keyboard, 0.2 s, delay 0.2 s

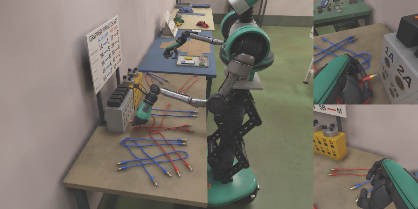R 98 639 1666, -7 87 -50, -99 0 14, 13, tips 17 27 107, 17 66 108, 6 43 74, -10 40 66, -22 39 60. L -131 764 1037, -49 86 11, 13 -5 99, 1, tips 18 -35 106, 18 -57 108, 6 -45 63, -10 -43 56, -22 -42 51. Base. Camera 818, 0 53 85, 100 0 0

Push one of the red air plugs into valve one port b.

R> x1 L> a1 f3 x1 thumb -1 1 1
